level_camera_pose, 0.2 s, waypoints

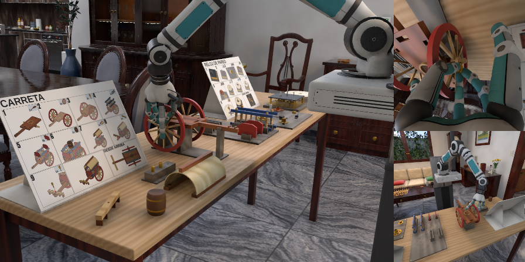R -111 345 1366, 1 94 34, -98 -6 19, 5, tips 0 -10 146, 89 -29 145, 6 10 145, -6 8 146, -100 -32 140. Base. Camera 1276, 1 27 96, 100 -3 0
R472586592501594534402494519005t500500500i500500500m500500500r500500500l500500500 B500500500

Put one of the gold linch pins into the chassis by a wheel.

R472587592501594534402494519003t500522485m489483487r511484488
